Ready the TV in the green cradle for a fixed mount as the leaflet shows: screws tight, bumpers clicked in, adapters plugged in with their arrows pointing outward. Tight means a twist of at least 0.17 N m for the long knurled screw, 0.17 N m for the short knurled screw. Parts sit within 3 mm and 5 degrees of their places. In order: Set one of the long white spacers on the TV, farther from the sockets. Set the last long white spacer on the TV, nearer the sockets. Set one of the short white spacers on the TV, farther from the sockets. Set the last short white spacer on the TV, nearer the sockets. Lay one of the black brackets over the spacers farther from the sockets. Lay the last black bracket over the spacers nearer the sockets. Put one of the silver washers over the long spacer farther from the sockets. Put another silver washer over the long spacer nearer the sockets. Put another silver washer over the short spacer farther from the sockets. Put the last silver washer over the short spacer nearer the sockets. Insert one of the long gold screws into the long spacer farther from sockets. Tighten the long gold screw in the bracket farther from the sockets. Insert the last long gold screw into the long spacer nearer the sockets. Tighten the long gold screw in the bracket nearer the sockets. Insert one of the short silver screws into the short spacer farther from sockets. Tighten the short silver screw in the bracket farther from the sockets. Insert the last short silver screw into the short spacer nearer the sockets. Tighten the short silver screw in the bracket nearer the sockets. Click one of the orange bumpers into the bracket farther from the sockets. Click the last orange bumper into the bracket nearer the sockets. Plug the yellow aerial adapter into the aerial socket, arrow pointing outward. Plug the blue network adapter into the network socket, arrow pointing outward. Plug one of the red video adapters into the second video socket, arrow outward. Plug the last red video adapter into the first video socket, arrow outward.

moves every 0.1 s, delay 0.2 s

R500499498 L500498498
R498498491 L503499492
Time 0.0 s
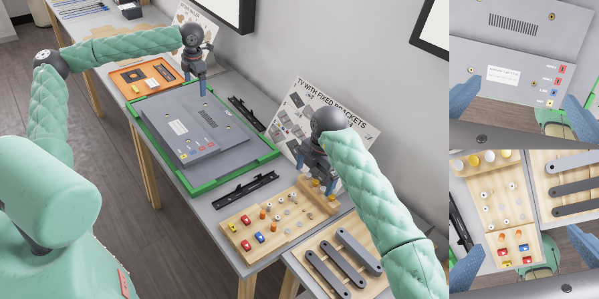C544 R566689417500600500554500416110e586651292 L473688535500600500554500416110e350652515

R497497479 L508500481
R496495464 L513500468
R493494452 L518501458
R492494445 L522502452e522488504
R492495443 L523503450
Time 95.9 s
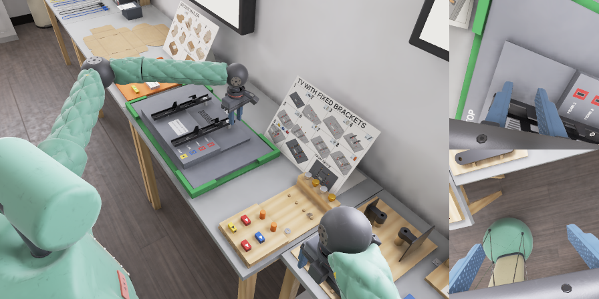C544 R554682334500600500554500416110e566657212 L514722522500600501427500431031e386662522

L519498449500486500500e532494498
L519497449500486500500e532498498
L519499449500486500500e536501497
L520499449499486500500e537498496
L520499449499486500500e537497495
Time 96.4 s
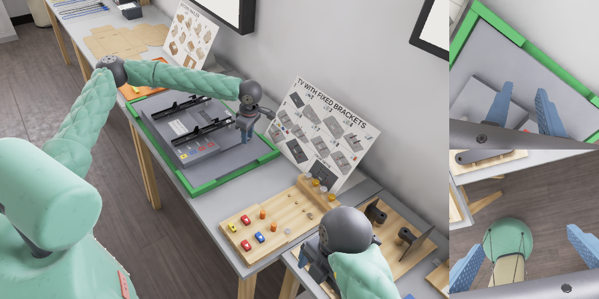C544 R554682334500600500554500416110e566657212 L526722492500600501450501413031e403660521

L519498449500486499500e539497493
L519499448500486499500e540499492
L519499449500486500500e543500490
L520499449499486500500e545499488
L520499449499486500500e545497486
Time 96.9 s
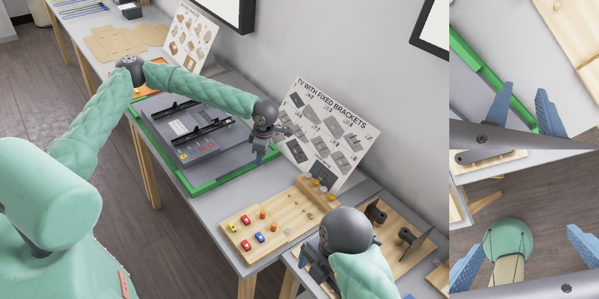C544 R554682334500600500554500416110e566657212 L537722464500600501475501403031e422658517

L519498450500486500500
L518498449500486500500
L518499450500486499500e543499482
L519500450499486499500e546499478
L519503451499486500500e545501477
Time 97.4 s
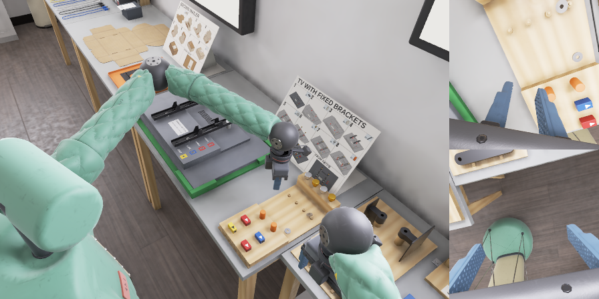C544 R554682334500600500554500416110e566657212 L546722439500600501499501400031e440656510

L516515457500487500500
L513527464500489499500
L508538477
L503543490e516525492
L499535498
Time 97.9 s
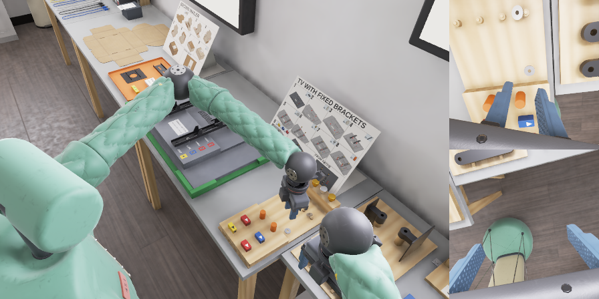C544 R554682334500600500554500416110e567657213 L556734415500600500522501402031e463660498

L498523500
L498512501500499500500
L499503500
hold
L499498500
